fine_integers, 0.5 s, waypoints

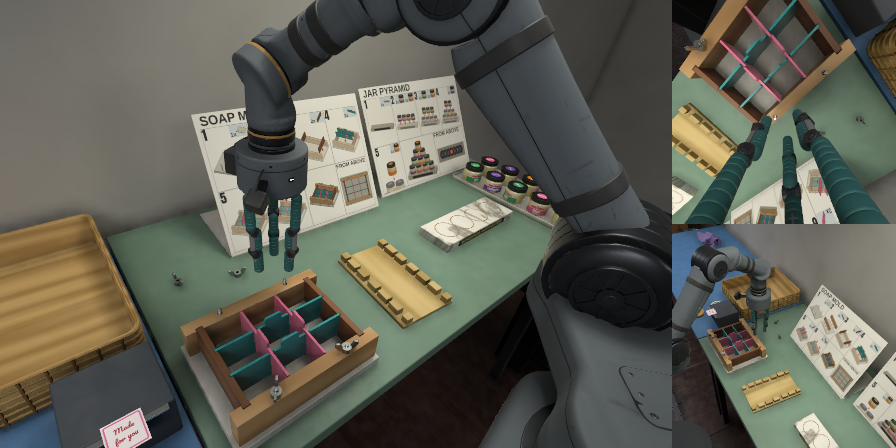R 542 -55 127, -1 1 -100, 17 98 1, 39. Base. Camera 163 255 539, 52 -64 -57, -74 -67 8
54170,-5544,12722,-2739,-31140,-131,3946,0,0,0

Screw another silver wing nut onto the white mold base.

64256,-6313,12291,14548,-27830,-27,3949,10,38,0
